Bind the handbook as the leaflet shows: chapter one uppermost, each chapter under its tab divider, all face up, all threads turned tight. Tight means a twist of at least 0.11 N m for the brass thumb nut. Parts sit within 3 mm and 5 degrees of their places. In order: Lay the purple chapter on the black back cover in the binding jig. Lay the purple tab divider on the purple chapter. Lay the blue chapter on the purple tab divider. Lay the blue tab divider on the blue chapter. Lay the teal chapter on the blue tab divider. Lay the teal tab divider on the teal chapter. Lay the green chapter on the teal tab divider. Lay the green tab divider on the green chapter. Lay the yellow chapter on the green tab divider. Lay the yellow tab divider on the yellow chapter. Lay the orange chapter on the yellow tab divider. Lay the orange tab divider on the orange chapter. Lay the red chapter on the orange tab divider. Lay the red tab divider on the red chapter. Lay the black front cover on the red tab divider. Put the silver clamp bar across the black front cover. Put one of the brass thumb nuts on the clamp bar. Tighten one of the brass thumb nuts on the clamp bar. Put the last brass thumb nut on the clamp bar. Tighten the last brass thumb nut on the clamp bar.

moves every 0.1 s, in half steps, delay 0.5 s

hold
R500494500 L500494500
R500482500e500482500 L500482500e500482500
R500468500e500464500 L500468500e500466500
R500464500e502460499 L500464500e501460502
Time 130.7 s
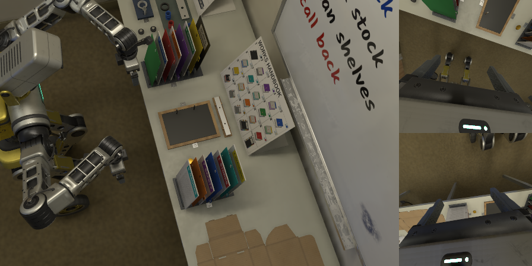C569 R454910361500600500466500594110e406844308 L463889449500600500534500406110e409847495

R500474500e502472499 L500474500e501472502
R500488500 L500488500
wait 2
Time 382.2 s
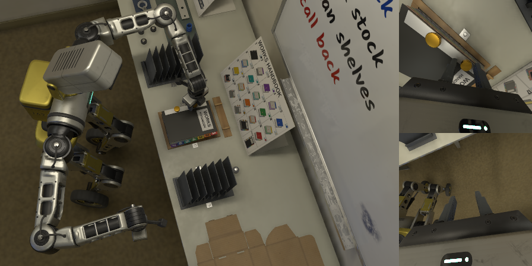C569 R476922307500600500519500402044e406878292 L526966448500600500571500570040e493879504

L446428490500470500500
L440434489501466502500
L453452490501472502500
L471470494501482502500
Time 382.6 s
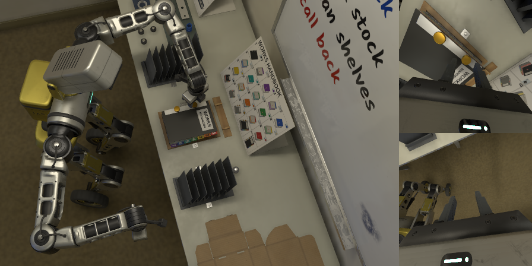C569 R476922307500600500519500402044e406878292 L524953448500600500568500573040e491872507

L486486498
hold
hold
hold
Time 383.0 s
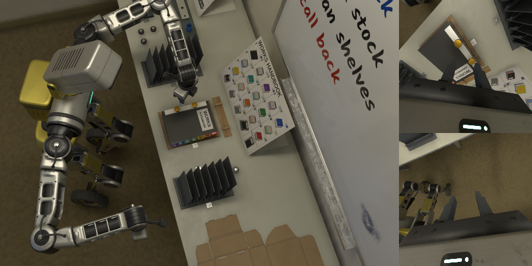C569 R475922307500600500519500402044e406878292 L513940446501600500551500586040e488865511

L500502500500498500500
hold
hold
hold
hold
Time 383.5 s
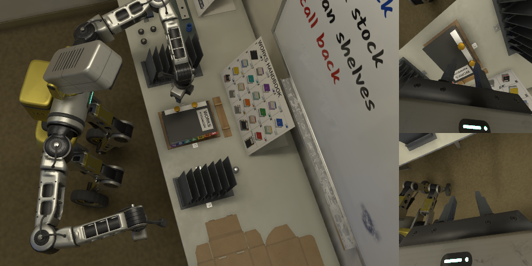C569 R476922307500600500519500402044e406878292 L512938446500600500548500588040e488864511

hold
hold
hold
hold
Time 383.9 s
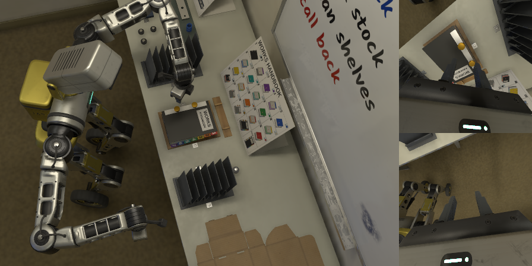C569 R476922307500600500519500402044e406878292 L512938446500600500547500588040e488864511

hold
hold
hold
hold
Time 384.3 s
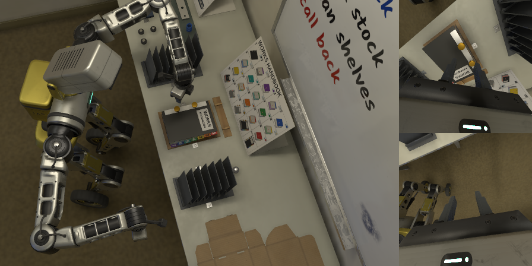C569 R476922307500600500519500402044e406878292 L512938446500600500547500588040e488864511

hold
hold
hold
hold
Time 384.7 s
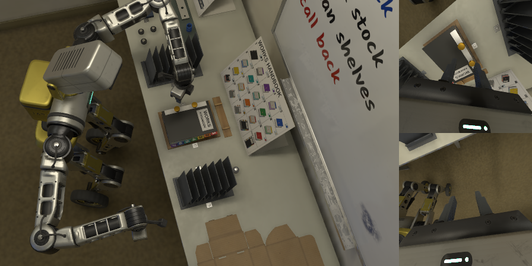C569 R476922307500600500519500402044e406878292 L512938446500600500547500588040e488864511

done
